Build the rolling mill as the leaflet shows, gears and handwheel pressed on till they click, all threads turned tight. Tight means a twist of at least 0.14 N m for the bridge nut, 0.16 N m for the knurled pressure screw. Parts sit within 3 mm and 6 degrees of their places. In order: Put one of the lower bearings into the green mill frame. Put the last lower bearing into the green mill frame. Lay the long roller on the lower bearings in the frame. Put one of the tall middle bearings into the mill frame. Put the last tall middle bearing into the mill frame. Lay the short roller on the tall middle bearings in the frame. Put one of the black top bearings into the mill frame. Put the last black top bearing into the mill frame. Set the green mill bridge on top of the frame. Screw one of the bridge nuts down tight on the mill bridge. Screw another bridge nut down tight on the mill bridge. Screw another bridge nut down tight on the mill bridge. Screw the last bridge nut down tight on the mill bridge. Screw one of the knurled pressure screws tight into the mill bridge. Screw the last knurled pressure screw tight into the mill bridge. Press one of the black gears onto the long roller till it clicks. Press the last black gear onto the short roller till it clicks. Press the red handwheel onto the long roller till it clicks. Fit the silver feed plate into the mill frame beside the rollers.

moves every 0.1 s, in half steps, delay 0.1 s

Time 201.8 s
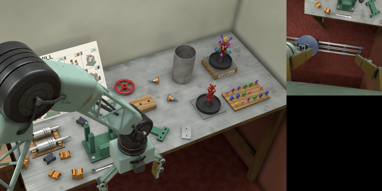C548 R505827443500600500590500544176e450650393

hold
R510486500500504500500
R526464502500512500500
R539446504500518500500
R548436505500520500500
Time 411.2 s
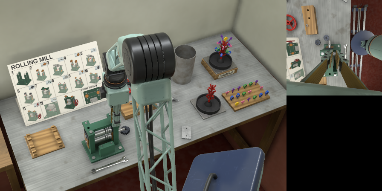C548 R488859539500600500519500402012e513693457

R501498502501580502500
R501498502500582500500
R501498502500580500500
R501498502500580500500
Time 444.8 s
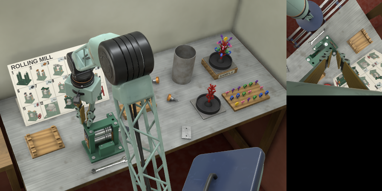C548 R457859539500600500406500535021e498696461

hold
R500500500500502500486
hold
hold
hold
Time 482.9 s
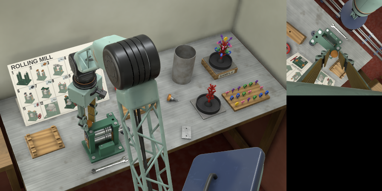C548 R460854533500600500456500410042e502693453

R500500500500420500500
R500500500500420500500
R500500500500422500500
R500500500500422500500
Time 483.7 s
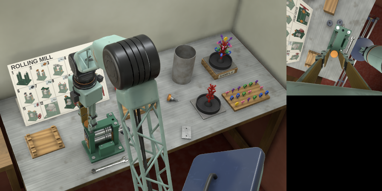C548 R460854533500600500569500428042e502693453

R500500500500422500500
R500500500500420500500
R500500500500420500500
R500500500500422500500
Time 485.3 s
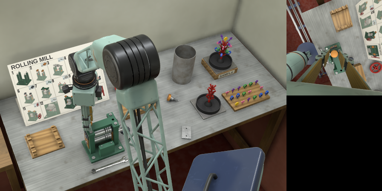C548 R460854532500600500496500600042e502693454

R500500500501422502500
R500498500500422500500
R500500500500422500500
R500500500500422500500
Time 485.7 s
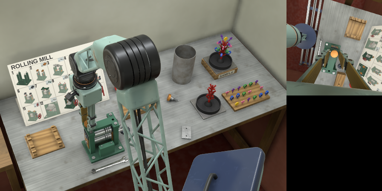C548 R460854532500600500440500580042e502693453

R500500500500422500500
R500500500502420499500
R500500500502422499500
R500500500500422500500
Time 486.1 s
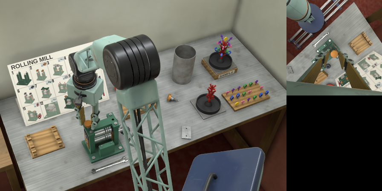C548 R460854532500600500405500531042e502693453

R501500502500422500500
R500500500500436500500
R500500500500468500500
hold
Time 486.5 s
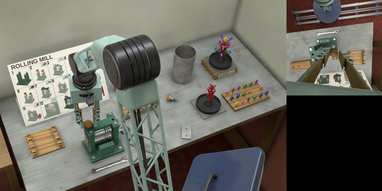C548 R460854532500600500403500476042e502693453

R500500500
R500500500500502500482
R500500500
hold
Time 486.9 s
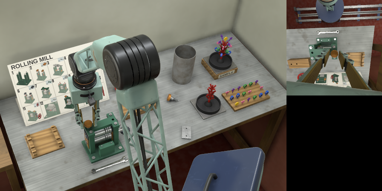C548 R460854533500600500404500473042e502693453

hold
hold
hold
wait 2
R500500500500534500500
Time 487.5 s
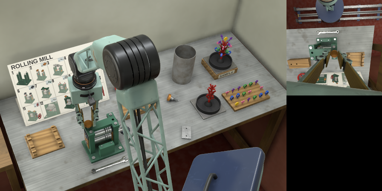C548 R460854533500600500404500473032e502693453

R500500500500568500500
R500500500500580500500
R500500500500582500500
R500500500500582500500
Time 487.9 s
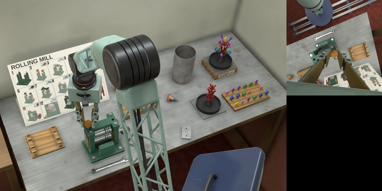C548 R460854533500600500401500514032e502693453

R500498500500582500500
R500498500500582500500
R500498500500580500500
R500498500500580500500
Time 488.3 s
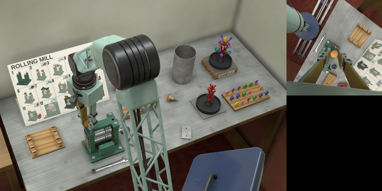C548 R460854533500600500428500570032e502693453

R500498500500582500500
R500498500500582500500
R500498500500580500500
R500498500500580500500
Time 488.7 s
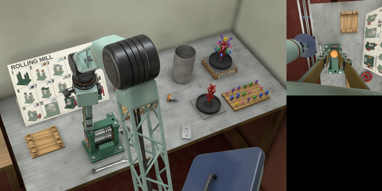C548 R460855533500600500482500598032e502693454

R500498500500582500500
R500498500501582502500
R500498500501582502500
R500498500500582500500
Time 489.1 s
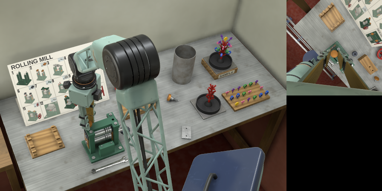C548 R460855532500600500543500590032e502693453

R500498500500580500500
R500498500500580500500
R500498500500582500500
R500498500500582500500
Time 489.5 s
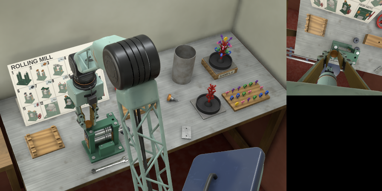C548 R460855532500600500588500548032e502693453

R500498500500582500500
R500498500500580500500
R501498502500580500500
R501498502500582500500
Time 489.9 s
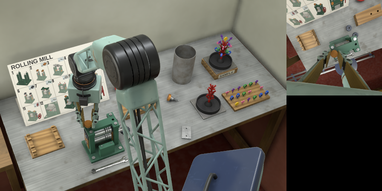C548 R460855532500600500599500488032e502693453

R500498500500582500500
R500498500500580500500
R500498500500582500500
R501498502500582500500
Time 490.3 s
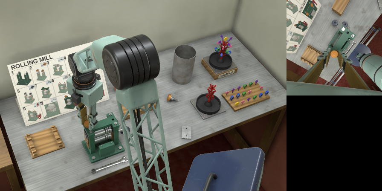C548 R460855532500600500573500432032e502693454

R501498502500580500500
R500498500500582500500
R500496500500582500500
R500496500500580500500
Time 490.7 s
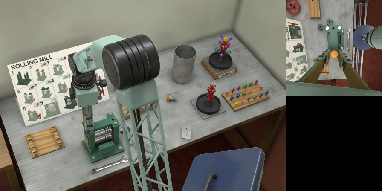C548 R459855532500600500519500402032e502693454

R500496500500582500500
R500496500500582500500
R500496500500582500500
R500496500500580500500
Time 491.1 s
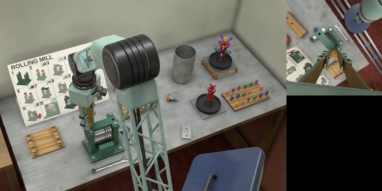C548 R460855533500600500458500409032e502693454

R500496500500562500510
R500496500500530500500
hold
hold
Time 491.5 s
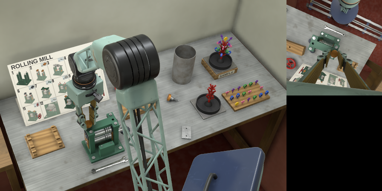C548 R459855533500600500423500436038e502693454

R500502500500490500500
R502504499500476500500
R502502499500458500500
R500502500500436500500
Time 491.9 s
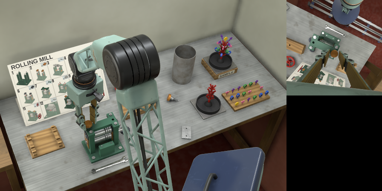C548 R460855532500600500429500430043e502693454

R500500500500424500500
R500500500500422500500
R500500500500422500500
R500500500500422500500
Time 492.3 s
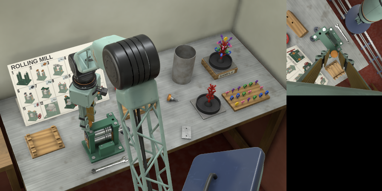C548 R460855532500600500475500403042e502693454

R500500500500420500500
R500500500500422500500
R500500500500422500500
R500500500500422500500
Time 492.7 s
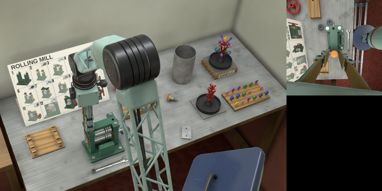C548 R460855532500600500535500406042e502693454

R500500500500422500500
R500500500500422500500
R500500500500422500500
R500500500500420500500
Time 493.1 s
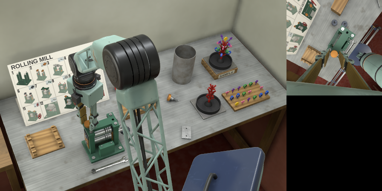C548 R460855532500600500582500442042e502693453

R500500500500420500500
R500500500500422500500
R500500500500422500500
R500500500500422500500
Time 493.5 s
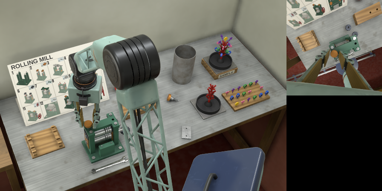C548 R460855532500600500600500499042e502693453

R500500500500422500500
R500500500500422500500
R500500500500422500500
R500500500500422500500
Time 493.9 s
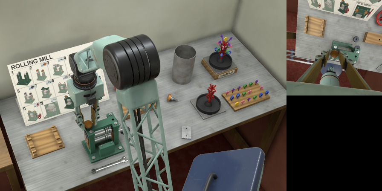C548 R460855532500600500583500556042e502693454

R500500500502422499500
R500500500502420499500
R500498500500422500500
R501500502500422500500
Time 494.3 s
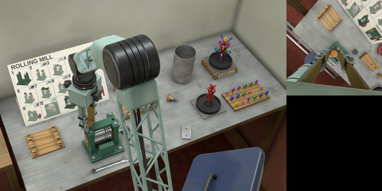C548 R460855532500600500536500593042e502693453

R500500500500420500500
R500500500500422500500
R500500500500422500500
R500500500500422500500
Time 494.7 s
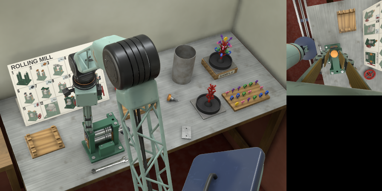C548 R460855533500600500477500597042e502693454

R500500500500422500500
R500500500500422500500
R500500500500420500500
R500500500500420500500
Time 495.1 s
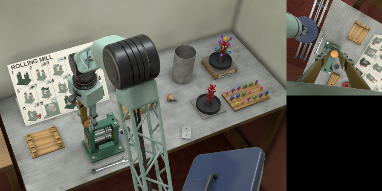C548 R460855532500600500425500567042e502693454

R500500500500422500500
R500500500500422500500
R500500500500422500500
R500500500500422500500
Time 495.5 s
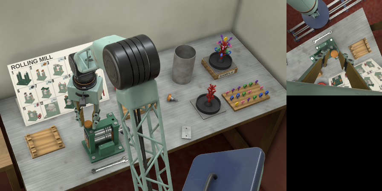C548 R460855532500600500401500512042e502693454

R500500500500446500500
R498500501500478500500
hold
R500500500500502500481
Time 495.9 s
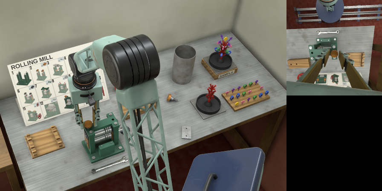C548 R460855533500600500404500472043e502693454

hold
hold
hold
hold
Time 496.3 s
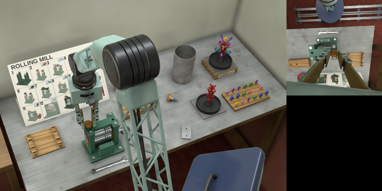C548 R460855533500600500404500473033e502693454

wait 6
R500502500
hold
hold
R500502500500534500500
R500502500500568500500
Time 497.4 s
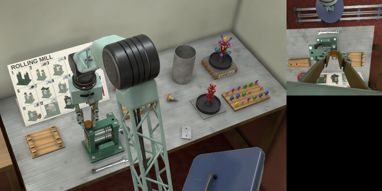C548 R460855533500600500404500473032e502693454

R500502500500582500500
R500502500500582500500
R500502500500582500500
R500502500500582500500
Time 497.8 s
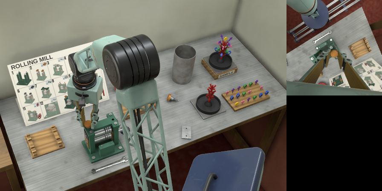C548 R460855533500600500404500529032e502693454

R500502500500582500500
R500502500500582500500
R500502500500582500500
R500502500500582500500
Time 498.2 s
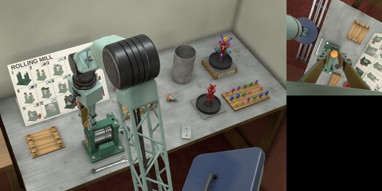C548 R460855533500600500439500579032e502693454

R500500500500582500500
R500500500500582500500
R500500500500582500500
R500500500500582500500
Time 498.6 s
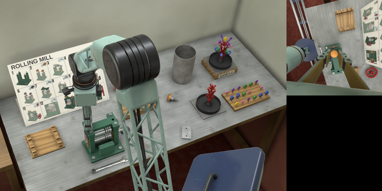C548 R460855532500600500497500600032e502693454

R500500500500582500500
R500500500500582500500
R500500500500580500500
R500500500500580500500
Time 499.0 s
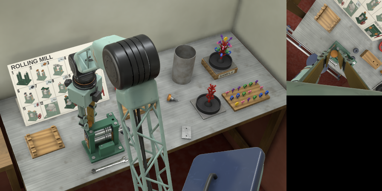C548 R460855532500600500557500582032e502693454

R500500500500582500500
R500500500500582500500
R500500500500580500500
R500500500500582500500
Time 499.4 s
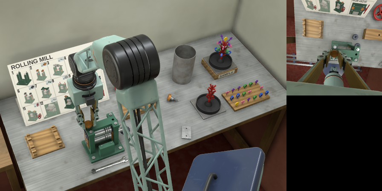C548 R460855532500600500594500534032e502693454

R500500500500582500500
R500500500500582500500
R500500500500580500500
R500500500500580500500
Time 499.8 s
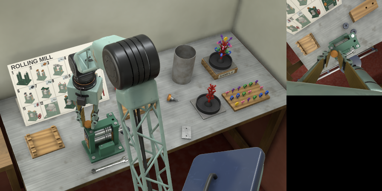C548 R460855532500600500596500472032e502693454

R500500500500582500500
R500500500500582500500
R500500500500580500500
R500500500500580500500
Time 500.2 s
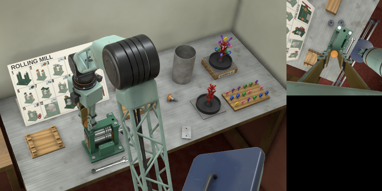C548 R460855532500600500562500421032e502693454

R500500500500582500500
R500500500500582500500
R500500500500582500500
R500500500500582500500
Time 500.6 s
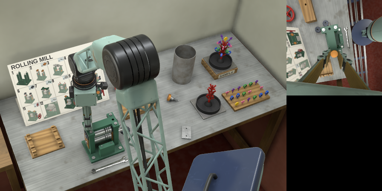C548 R460855532500600500504500400032e502693454

R500500500500580500500
R500500500500580500500
R500500500500582500500
R500498500500564500510
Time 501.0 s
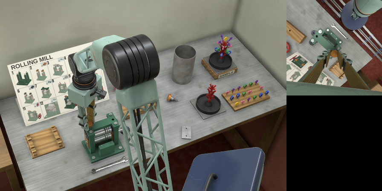C548 R460855533500600500445500416032e502693454

R500498500500530500500
hold
hold
hold
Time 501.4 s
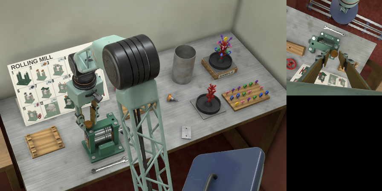C548 R460855533500600500423500436042e502693454

hold
R500502500500490500500
R500504500500476500500
R500502500500458500500
R500500500500436500500
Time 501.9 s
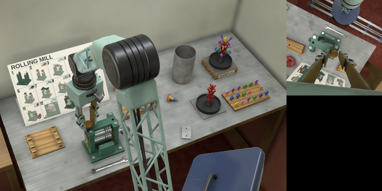C548 R460855533500600500429500429042e502693454

R500500500500424500500
R500500500500422500500
R500500500500422500500
R500500500500422500500
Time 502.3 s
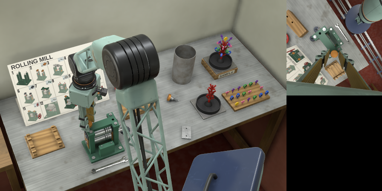C548 R459855533500600500475500403042e502693454

R500500500500422500500
R502500499500420500500
R500500500500420500500
R500500500500422500500
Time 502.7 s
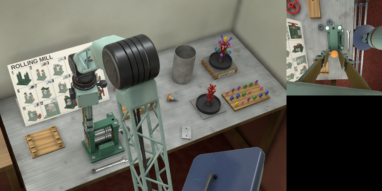C548 R460855532500600500535500406042e502693454

R500500500500422500500
R500500500500422500500
R500500500500422500500
R500500500500422500500
